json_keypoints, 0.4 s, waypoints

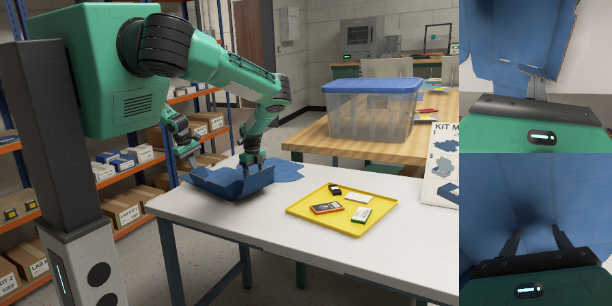R 627 -17 15, 0 0 -100, 99 -16 0, 70. L 483 186 72, 15 -16 -97, -97 14 -18, 0. Base. Camera -438 -880 590, 70 65 -31, 65 -75 -9
{"right": {"points": [626.4, -17.5, 134.9, 582.3, -10.0, 14.8, 671.0, -24.8, 14.9]}, "left": {"points": [464.2, 205.4, 188.9, 473.0, 187.2, 70.2, 492.5, 184.4, 73.8]}, "base": [0.0, 0.0, 0.000]}

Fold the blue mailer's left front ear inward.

{"right": {"points": [623.1, -17.5, 125.8, 580.1, -10.4, 5.3, 669.1, -25.3, 6.4]}, "left": {"points": [441.2, 165.6, 178.3, 449.9, 147.0, 59.6, 469.4, 144.2, 63.2]}, "base": [0.0, 0.1, 0.000]}
